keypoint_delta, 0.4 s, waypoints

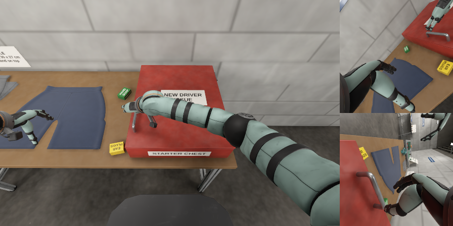R -161 543 442, -5 82 57, -100 -6 0, 44, tips 12 11 104, 19 68 105, 3 67 105. L -440 452 280, 0 100 0, 1 0 -100, 81, tips 13 10 103, 18 -89 104, 3 -89 105. Base. Head 0 52. Camera 1556, 0 79 62, 100 0 0

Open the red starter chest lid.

R493509495513497500504503500t500500500i499499500m500501500 L500500500 B500500500 E500500
